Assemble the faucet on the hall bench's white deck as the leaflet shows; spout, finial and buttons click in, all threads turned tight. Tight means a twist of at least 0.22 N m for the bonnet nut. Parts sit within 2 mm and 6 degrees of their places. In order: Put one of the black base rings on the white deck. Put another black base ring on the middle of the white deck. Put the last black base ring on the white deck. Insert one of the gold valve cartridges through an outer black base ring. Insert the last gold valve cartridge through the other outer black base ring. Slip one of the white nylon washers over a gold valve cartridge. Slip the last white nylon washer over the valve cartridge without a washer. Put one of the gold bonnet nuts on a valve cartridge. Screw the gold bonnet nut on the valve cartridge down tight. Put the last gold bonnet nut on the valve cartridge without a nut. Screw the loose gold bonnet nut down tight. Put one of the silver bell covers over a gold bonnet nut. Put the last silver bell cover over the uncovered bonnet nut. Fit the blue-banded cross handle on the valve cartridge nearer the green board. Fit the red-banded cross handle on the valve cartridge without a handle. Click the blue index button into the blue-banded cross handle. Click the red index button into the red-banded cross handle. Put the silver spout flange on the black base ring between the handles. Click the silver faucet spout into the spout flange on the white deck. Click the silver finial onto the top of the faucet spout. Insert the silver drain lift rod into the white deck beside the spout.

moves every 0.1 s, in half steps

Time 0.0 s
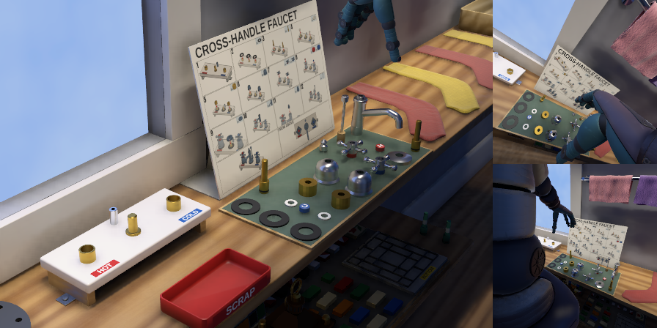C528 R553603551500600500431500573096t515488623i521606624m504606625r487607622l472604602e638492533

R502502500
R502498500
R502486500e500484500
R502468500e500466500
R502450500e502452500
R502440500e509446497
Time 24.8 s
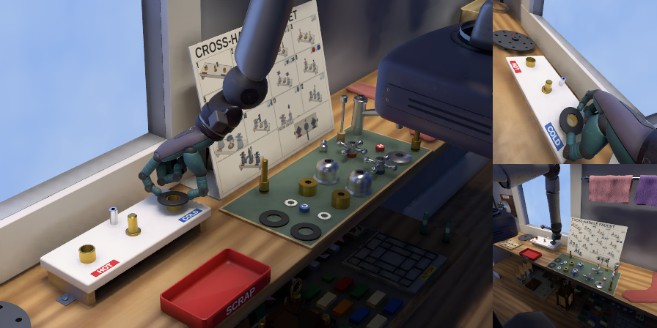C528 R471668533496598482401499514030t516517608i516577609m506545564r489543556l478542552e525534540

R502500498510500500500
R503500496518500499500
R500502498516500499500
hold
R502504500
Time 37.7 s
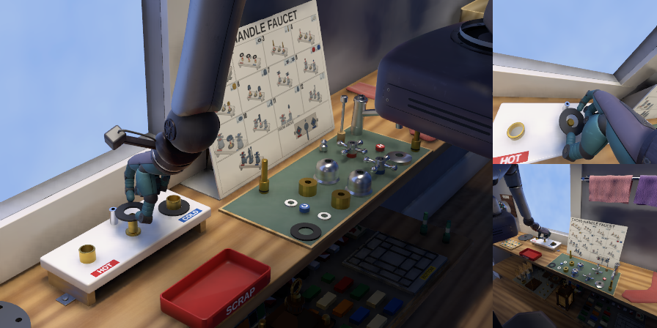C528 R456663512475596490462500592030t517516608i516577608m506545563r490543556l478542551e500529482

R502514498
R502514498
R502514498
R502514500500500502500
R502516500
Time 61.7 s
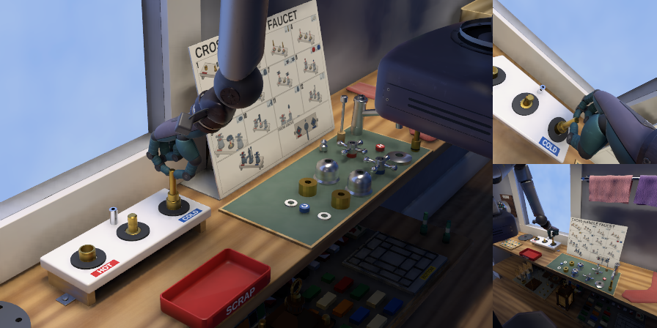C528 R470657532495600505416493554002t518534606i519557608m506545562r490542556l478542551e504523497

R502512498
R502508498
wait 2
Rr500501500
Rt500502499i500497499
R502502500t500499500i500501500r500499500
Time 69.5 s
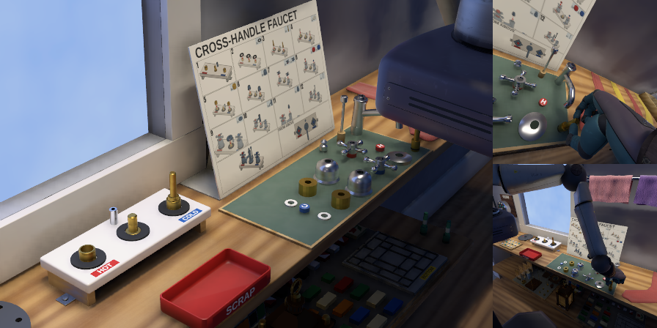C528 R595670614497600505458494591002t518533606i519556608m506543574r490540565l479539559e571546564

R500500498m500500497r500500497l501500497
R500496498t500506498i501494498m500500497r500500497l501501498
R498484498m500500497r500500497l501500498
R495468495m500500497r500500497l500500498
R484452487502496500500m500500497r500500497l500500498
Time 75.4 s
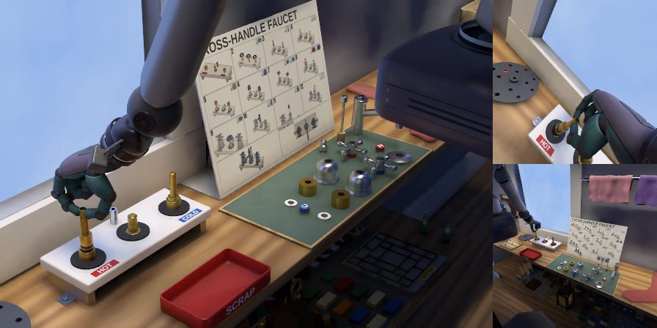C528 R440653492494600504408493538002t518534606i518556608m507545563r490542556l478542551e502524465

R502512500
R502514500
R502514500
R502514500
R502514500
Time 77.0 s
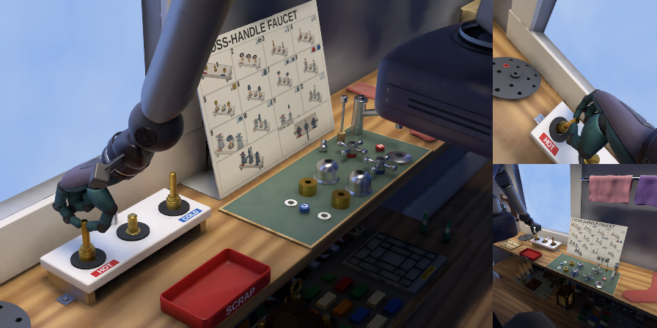C528 R440658492494600504408493538004t518533606i518558608m507545563r490542556l478542551e500529466

Rt500491500i499510499m500499502r500499502l500499501
Rt500493501m500498506r500500504
Rt500498500m500498507r500499503l501498505
Ri500501500m500499507r500499506l500500504
R502500500m500500506l500499503
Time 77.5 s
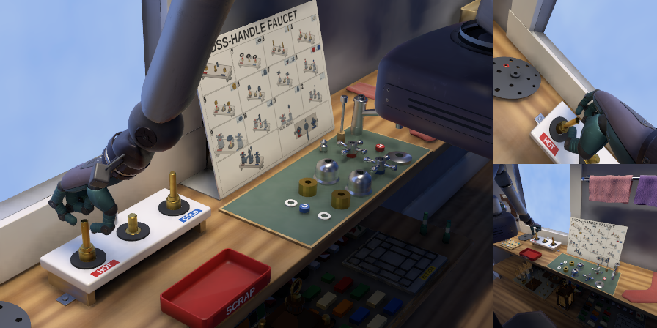C528 R440659492494600504408493538014t518527607i517567607m507543570r490541561l478540555e500529466

R502496500r500499505l500500502
R502490500r500500502
R502480500r500500502l501500502
R511472508500498500500
R527466518498496500500
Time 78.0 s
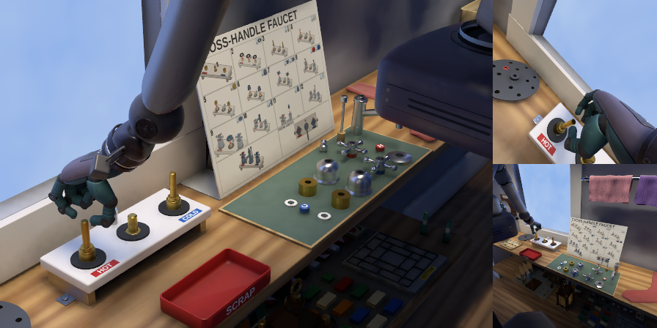C528 R441655493494600504408493538013t518527607i518567608m507543574r490540566l479539558e501526466

R551470538498494500500l500500501e510450564
R574480558496492499500m500500501e511454597
R592496571494490499500e514466620
R603510579494488501500e515482634
R607518580494488501500
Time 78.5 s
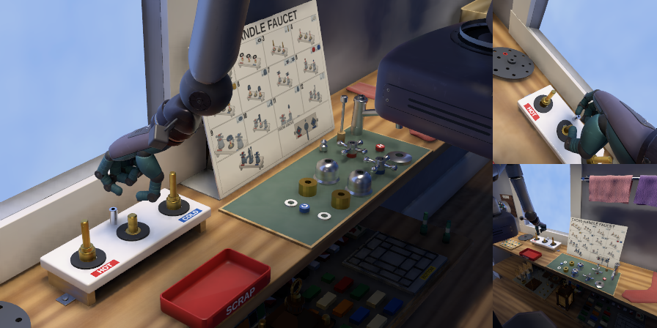C528 R458652506494600501405494532013t518527607i518567608m507543574r490540566l478539559e504517487

R609524578492488499500
R609526580492488499500
R609526580492488499500
R609526580494488499500
R609528580494488499500e549524611
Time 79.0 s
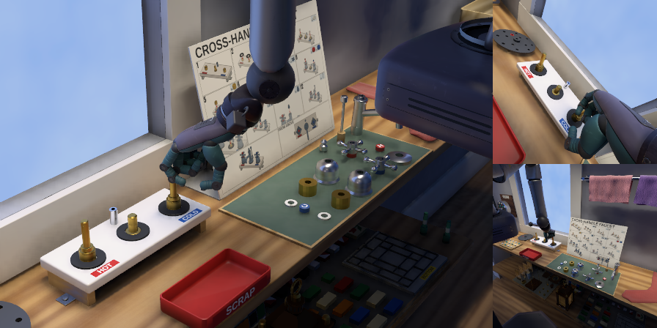C528 R480657522494600496403496524013t518527607i518567608m507543575r490540566l478539559e511520516

R609528580494488499500e555526604
R609528582494488499500e559528598
R607530580494488499500e562530593
R607532580494488497500e564534585
R603538577492488497500e561542576
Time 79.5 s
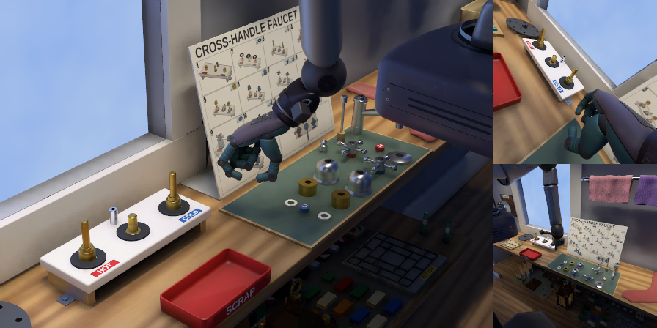C528 R506664542496599491401498514013t518527607i518567608m507543575r490540566l478539559e524527537

R600546574494488497500e555550565
R589552567494488499500
R573558552494488499500
R551556538494488497500
R531550523496490497500
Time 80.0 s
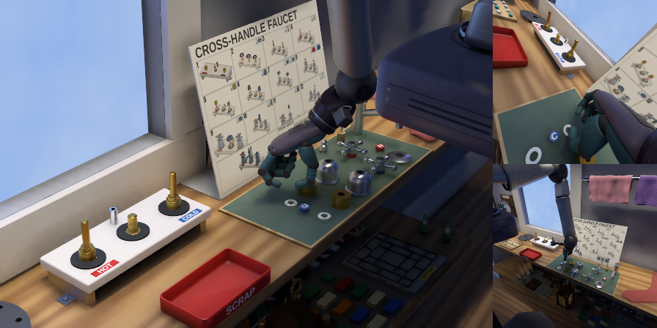C528 R522676554499599485400499505013t518527607i518567608m507543575r490540566l478539559e535540549

R516540513498492498500
R507526505
R504516501
hold
hold
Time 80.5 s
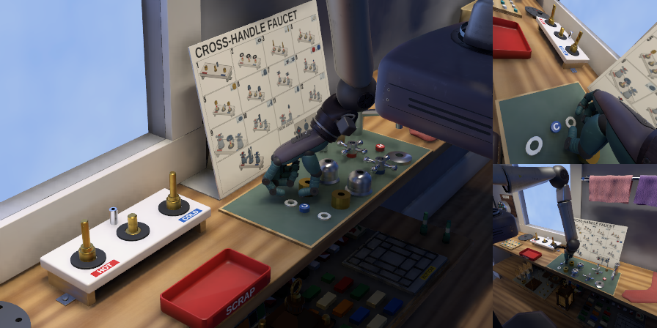C528 R524680555500599485400500502013t518527607i518567608m507543575r490540566l478539559e536545550

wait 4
R498502498
hold
hold
hold
R502508500
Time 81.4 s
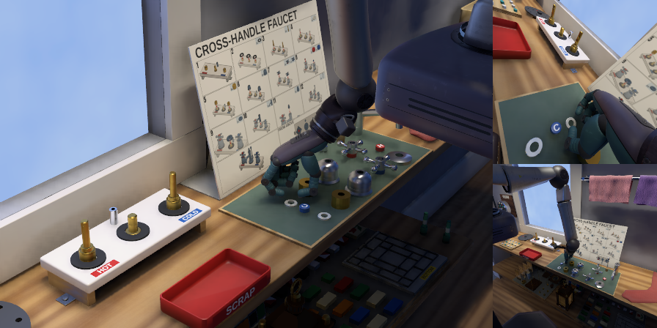C528 R524680555500599485400500502013t518527607i518567608m507543575r490540566l478539559e535545550

R502514500
R502520498
R500522498
R500518500
R500514500
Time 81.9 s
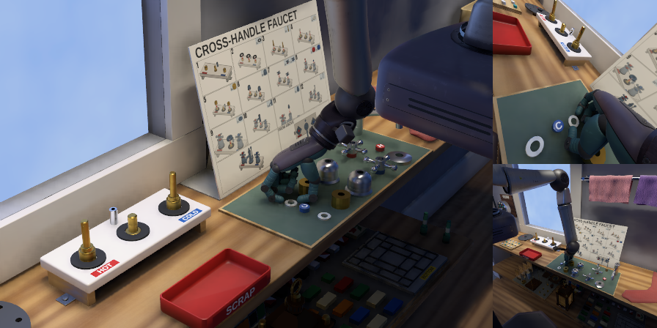C528 R524684555500599485400500502013t518527607i518567608m507543575r490540566l478539559e536549550

hold
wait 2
Rt500505500i500495500
hold
hold
Rt500499500i500499500
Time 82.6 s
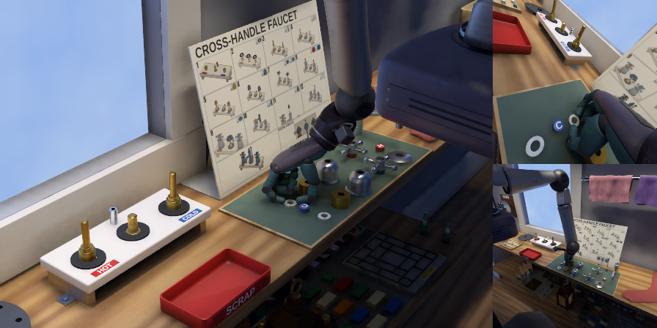C528 R524684555500599485400500502009t518530606i518564608m507543575r490540566l478539559e536549551

Rt500502499i501497499m500500498r500500498l501500499
R502502498i501497498m500500497r500500497l501500497
R502502498t500504499i500496499m500500497
Ri500496499m500500497r500500497
Rm500500497r500500497l500500498
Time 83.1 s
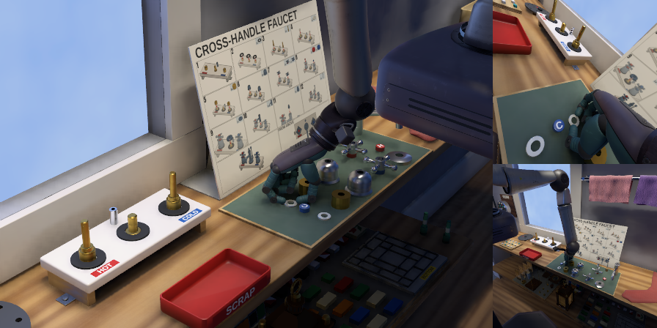C528 R524684555500599485400500502009t517530606i518563608m507543571r490540563l479540556e536549551

hold
Rm500500497r500501497l500501498
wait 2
Rm500501498r500501499l500500499
R500498500
R500492498
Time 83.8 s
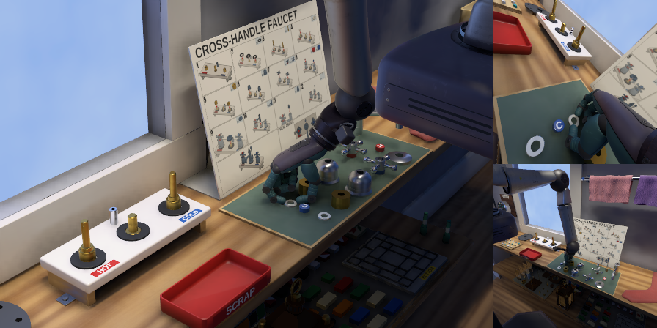C528 R524684555500599485400500502009t517530607i518563608m507544566r490542559l478540553e536549551

R498484498500502500500
R491474494
R478462488500504502500t501503499
R455452479500506500500m500500501r500500501l501500501
R436446470500508500500m500500502
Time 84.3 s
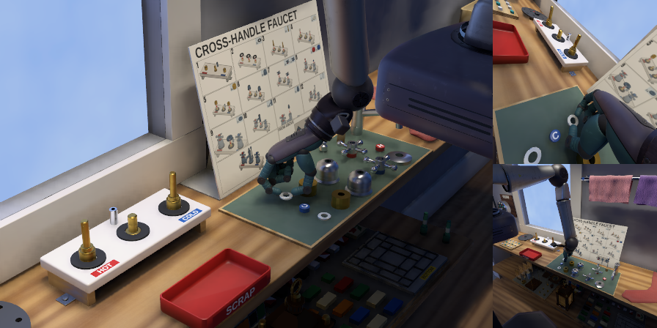C528 R521679553499599485400500504009t518530607i518563608m507544566r490542559l478540553e534542549

R417442463500510500500i500497499
R408442457500510500500
R400444454498508500500
R398444454500508500500
R398444454500510500500
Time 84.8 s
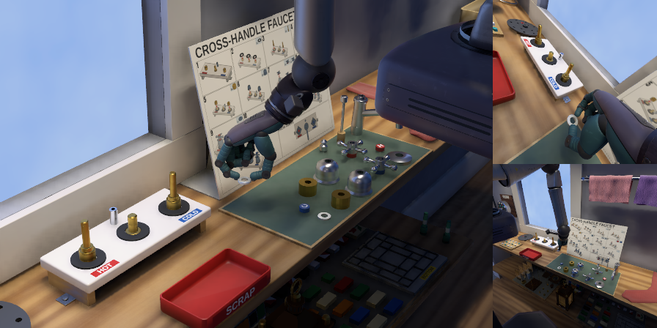C528 R499665544498599485401500512009t518530607i518563608m507544568r490542560l479540554e526528539

R400446454500510500500
R404448456500510500500
R409452459500508500500
R419460463500508502500e476466448
R432470469500508502500e477476454
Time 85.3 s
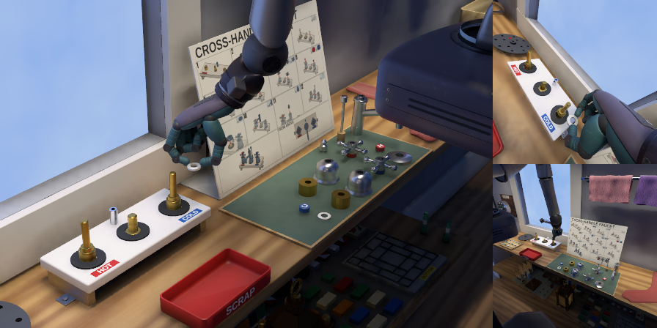C528 R478653535498599485402500519009t518530607i518563608m507544568r490542560l479540554e520517527

R451486476e481490467
R468500483500504500500e487500482
R483510491
R492510497
hold
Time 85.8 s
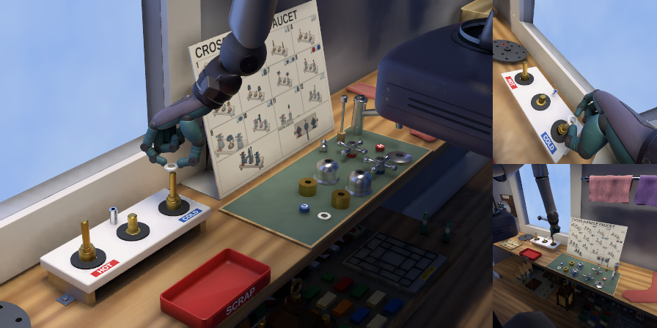C528 R470652532497599485402500522009t518530607i518563608m507544568r490542560l479540554e517517523

hold
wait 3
R504502501
hold
hold
R504502501500500502500
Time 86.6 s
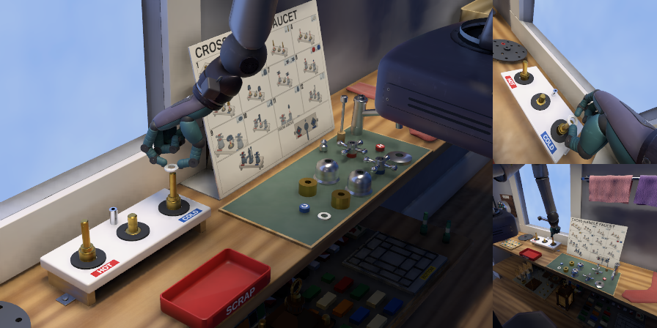C528 R470653532497599485402500522009t518530607i518563608m507544568r490542560l479540554e517518523

R506504503499500504500
R505508505499500506500
R504512503
R502514500
R502516498
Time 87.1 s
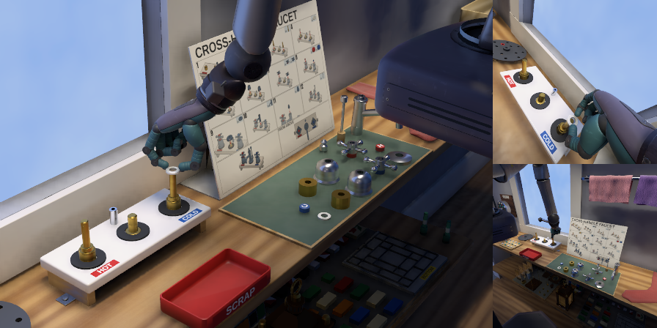C528 R471655532494599484402498522009t518530607i518563608m507544568r490542560l479540554e517520524

R502514500
R502514500
R502514500
R502516500
R500516498
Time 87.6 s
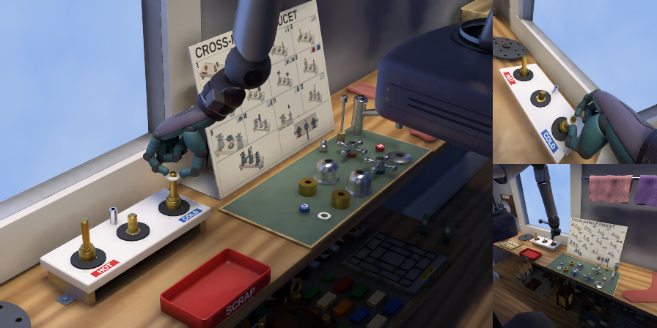C528 R471658533494599484402498522009t518530607i518563608m507544568r490542560l479540554e516523525

R500514498
R502514498
R502514500
R502516500
R502514500
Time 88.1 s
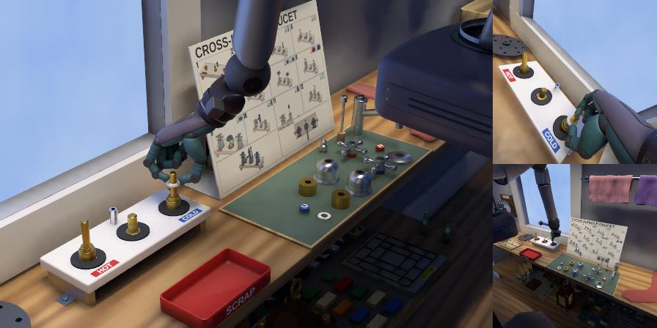C528 R471661532494599484402498522009t518530607i518563608m507544568r490542560l479540554e515526525

R502514500
R502514498
R502516498t499502499r500500501l500500501
R502516498
R500516500
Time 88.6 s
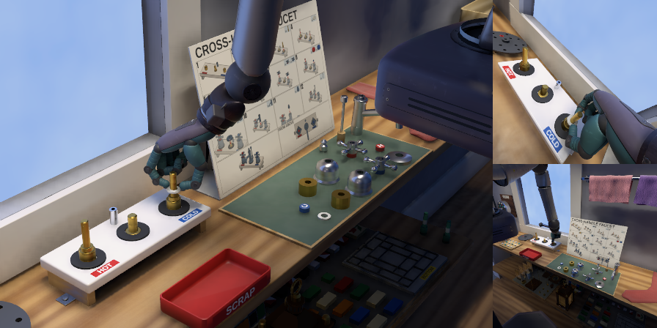C528 R471664532494599484402498522009t518530607i518563608m507544568r490542561l478540555e514529525

R500514500
R502514500
R502510498
R502508500
hold
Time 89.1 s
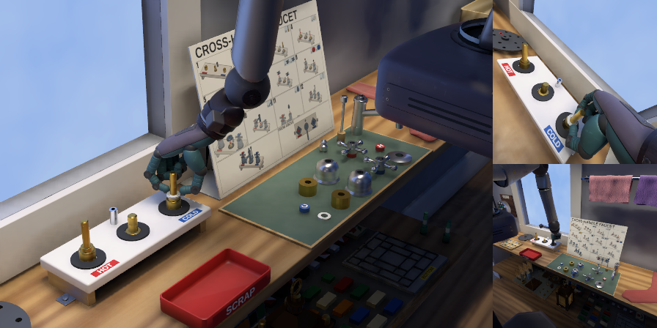C528 R470666532494599484402498522008t517530607i518563608m507544568r490542561l478540555e514531525

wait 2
Rt500501499i500499499
Rt500500501i500499500
Rt500498500i500502500
Rt500495501i500504500
Rt500496500
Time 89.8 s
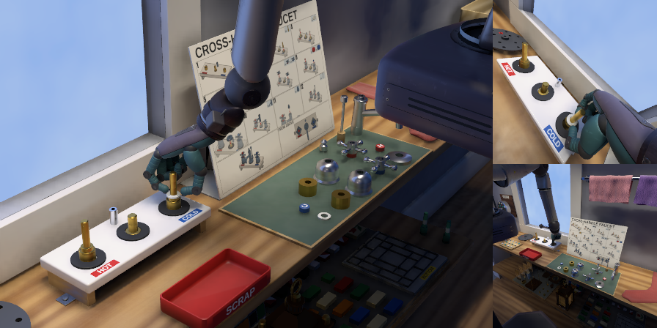C528 R471666533494599484402498522013t517527607i518565608m507544568r490542561l478540555e514531526

Ri500503500m500499503r500500502l500500502
Rt500500499m500499505
Rm500500505
R502500498r500500502l500500502
R502496498m500500502
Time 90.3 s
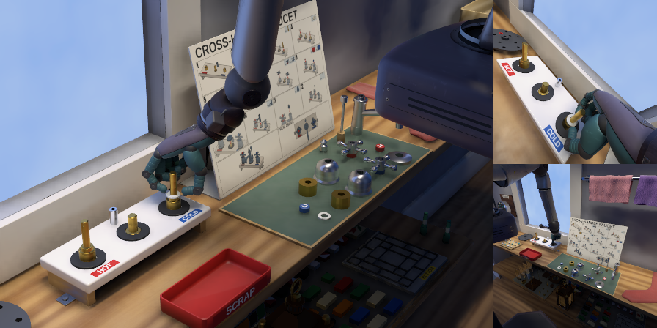C528 R471666532494599484402498522014t517526606i518567608m507544573r490542563l478540557e514531526

R502490498r500500502
R502482500r500499501
R502466500r500499501l501499501
R502448500r500499501
R502436500r500499501
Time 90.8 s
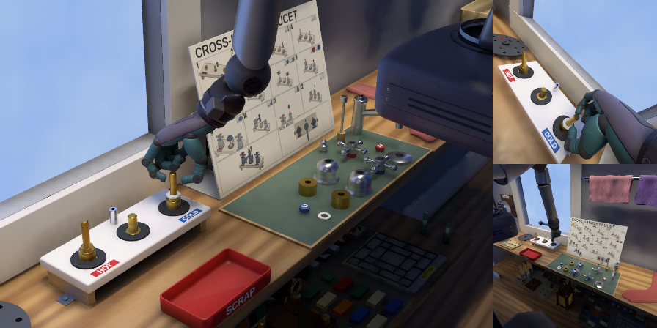C528 R471659533494599484402498522014t517526606i518567608m507543574r490540565l479539559e515526525

R508436499
R522450501500496500500
R543474507502492498500e519468505
R571502511502484498500e517492519
R593524515502480498500
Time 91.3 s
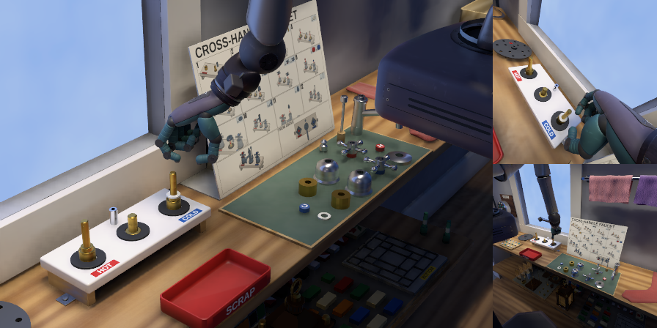C528 R477651534495599485402498517014t517526606i518567608m507543574r490540566l479539559e519516526

R611540517502478498500
R617548518502476498500
R621552517502476498500
R621554519502476498500
R621554519504476499500
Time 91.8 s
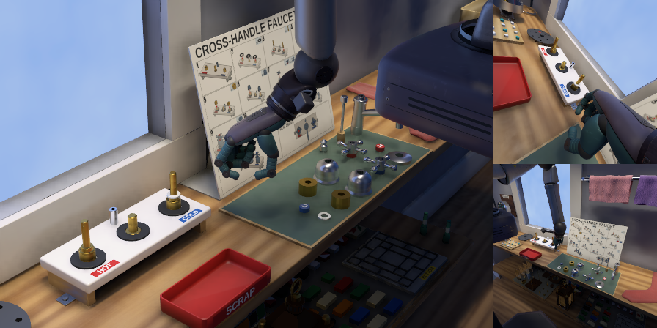C528 R505662538499599487400499497014t517526606i518567608m507543574r490540566l479539559e524525536

R619554519504476501500
R617554516504476501500
R615552518502476498500
R605548516502476498500
R589544512502476498500
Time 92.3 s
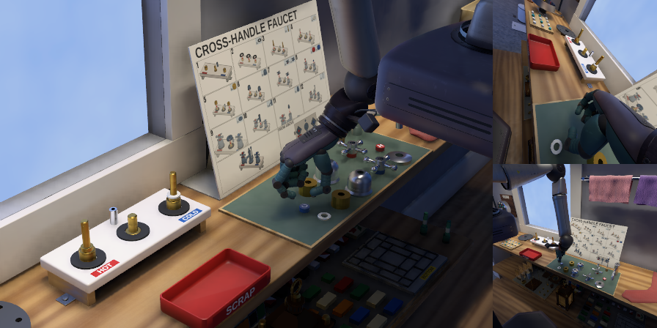C528 R530674542502599490402499479014t517526606i518567608m507543574r490540566l479539559e532538547

R567540509504478501500e514550516
R548536505504482501500
R530528505502488500500
R516520502
hold
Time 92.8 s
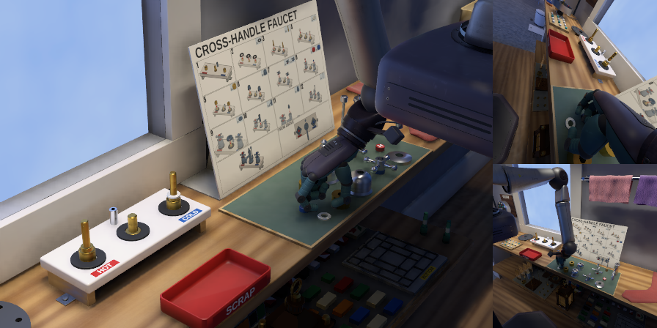C528 R538680543502600491405499469014t517526606i518567608m507543574r490540566l479539559e534547549

R502506500
hold
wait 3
R500508498t500501500i500499500
R500514498
R500520498
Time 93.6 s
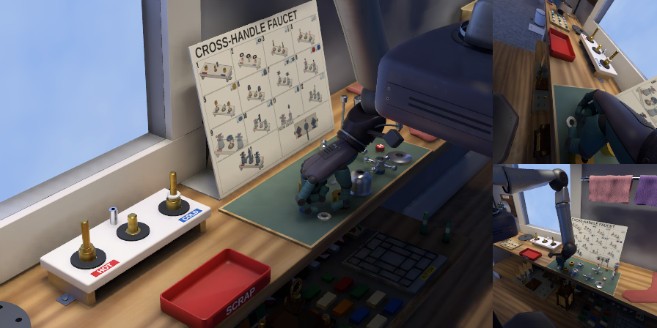C528 R538682543502600492405500469013t517527606i518566608m507543574r490540566l479539559e534549549

R502522500
R502518500
R500512500
R500508498
hold
R500504498500498498500
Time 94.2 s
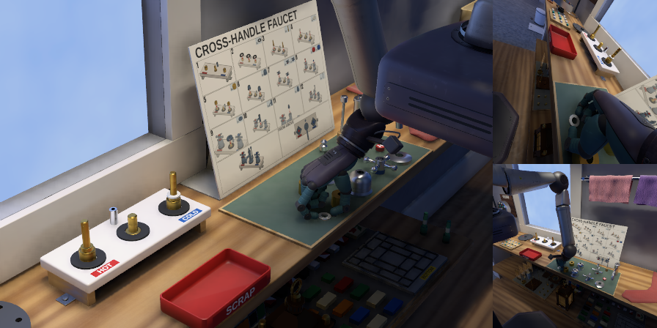C528 R538684543502600492405500469013t517527606i518566608m507543574r490540566l479539559e535551550

hold
Ri499501500
hold
hold
Rt500505500i500496500
hold
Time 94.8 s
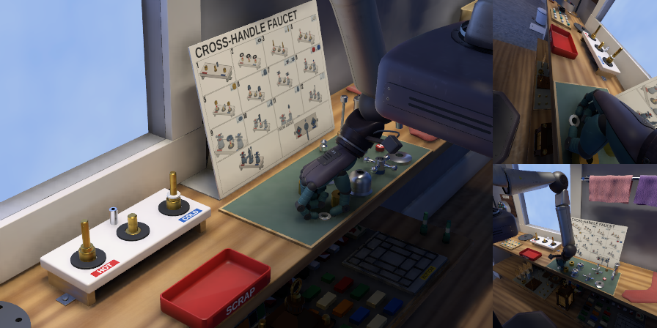C528 R538684543503600492405501468010t517529606i518565607m507543574r490540566l479539559e534551549

hold
Rt500499500i500499500
Rt500501499i500498499m500500499r500500499l500500499
Rt500502499i500497499m500500497r500500497l500500497
R502502500t500503499
Rt500503499i500496499m500500497r500500497
Rm500500497r500500497l501501498
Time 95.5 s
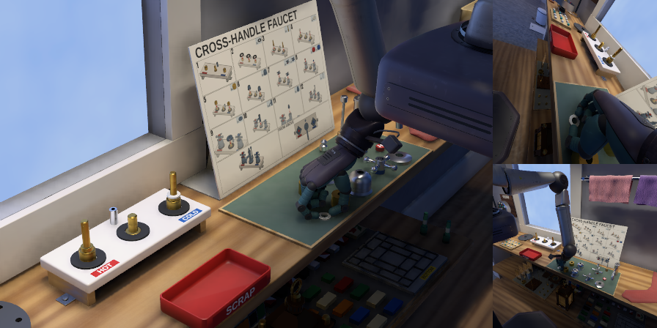C528 R538684543503600492405500468009t518530606i518564607m507543570r490540562l479539556e534551549

Rt500503499m500500497l501501498
Ri501496499m500500497r500501498l500501498
hold
Rm500501498r499501498l500501499
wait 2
R500500498
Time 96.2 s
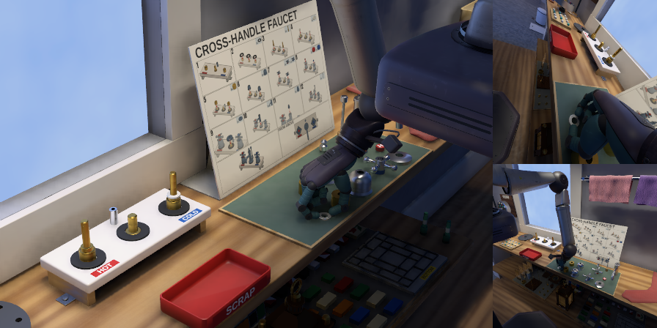C528 R538684543503600492405501468009t518530606i518564608m507544566r490541559l479541553e534551549

R500494498
R500486498
R495478495t500504499i500496498m500500499r500501499l500500499
R483468489502502502500t500502499i500497499
R463460478m500500501r500501500l500499500
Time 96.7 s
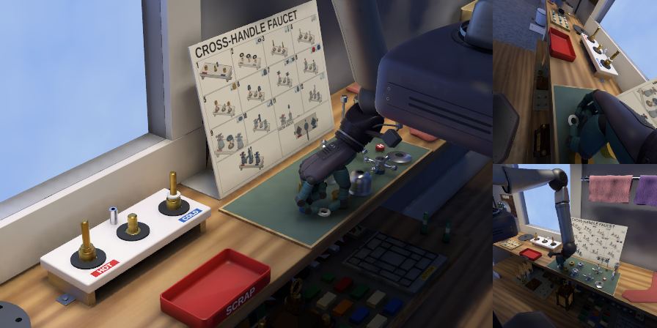C528 R538681543503600492405501468009t518530606i518563608m507545566r490541558l478541553e533547549

R437456466500504500500r500500501l501499501
R414458454500504500500m500499502r500500502l501499502
R399462446500506500500
R394466441500506500500
R390468440500506500500
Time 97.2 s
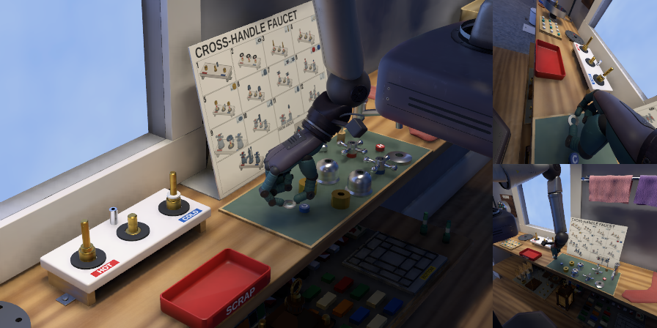C528 R519671533503600492404500472008t518530606i518563608m507544567r490542560l479540555e525535540

R390470440500506500500
R390470438500506500500
R390470438500506500500
R390470440500506500500e466464436
R390470440500506502500e468464434
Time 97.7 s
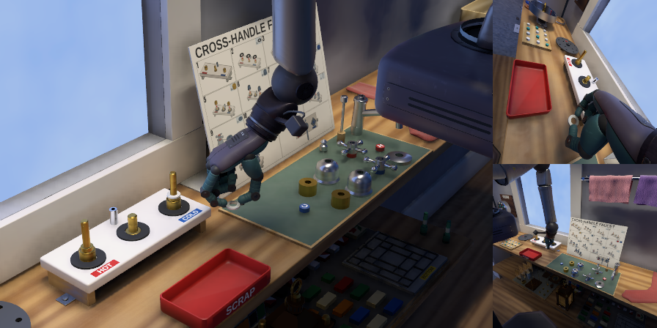C528 R494664520503600492403501476008t518530606i518563608m507544567r490542560l479540555e516526527

R390470440500506502500
R390468440500506502500
R392470440500506500500
R390468442500506500500
R390470440500506500500
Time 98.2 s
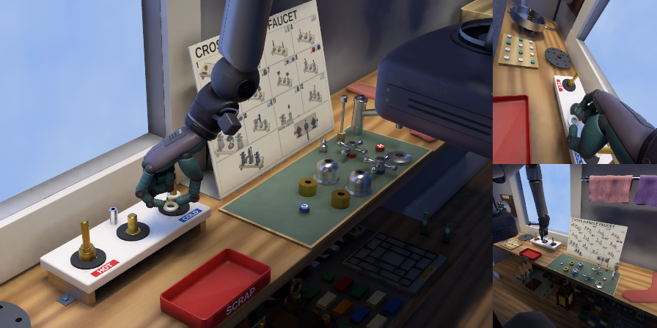C528 R469657507502600492402501481008t518530606i518563608m507544567r490542560l479540555e511521515

R392470440500506500500
R398470443500506500500
R407474449500506500500
R418482457500506502500
R437492466
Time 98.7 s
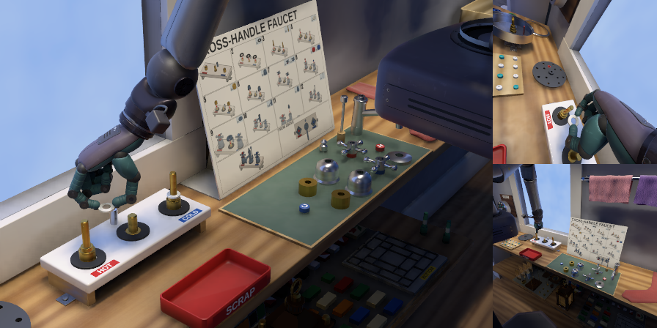C528 R446651495502600491401501486008t518530606i518563608m507544567r490542560l479540555e508520508

R455504475500504502500
R474510484
R489512492
R498508500
R502506500
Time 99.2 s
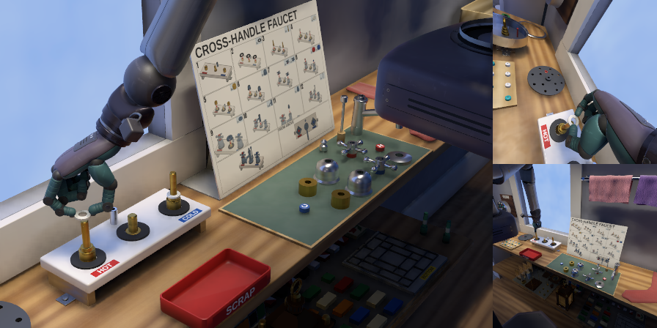C528 R440653492502600491401501487008t518530606i518563608m507544567r490542560l479540555e506524506

hold
hold
hold
R504502501500500498500
R506508501495500495500e512514542
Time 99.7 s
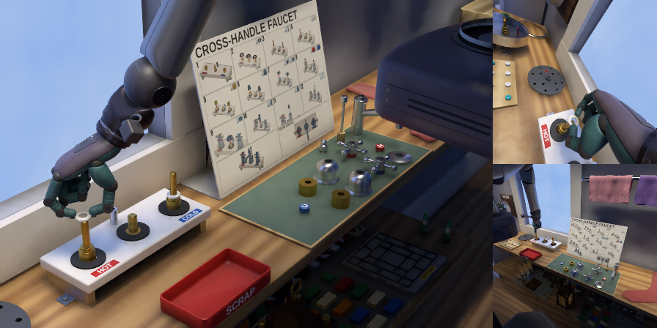C528 R440653492502600491401501487008t518530606i518563608m507544567r490542560l479540555e506524506

R503508505488500496500e526528581
R501506508e525528575
R499504506e515520545
R502510500498500500500e502510510
R502514498e496512499
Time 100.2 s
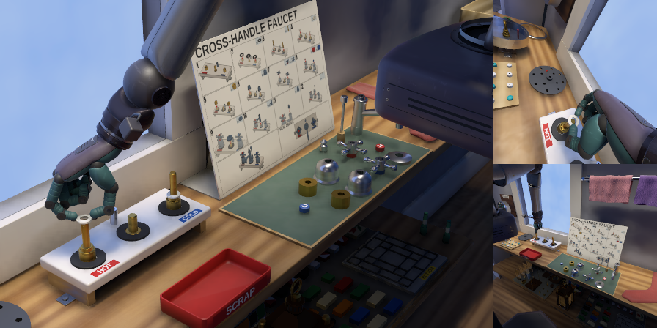C528 R440655492504599486401502487008t518530606i518563608m507544567r490542560l479540555e509529517

R502514500e495510495
R502514500
R502514500
R504516499
R502514498
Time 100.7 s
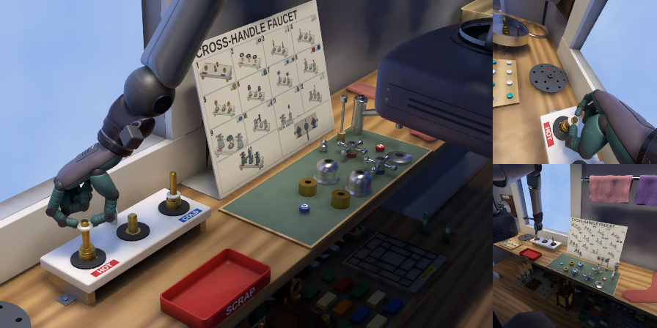C528 R440658492504599486401502487008t518530606i518563608m507544567r490542560l479540555e508531516

R502514500
R502514500
R502516500
R502514500
R502514500
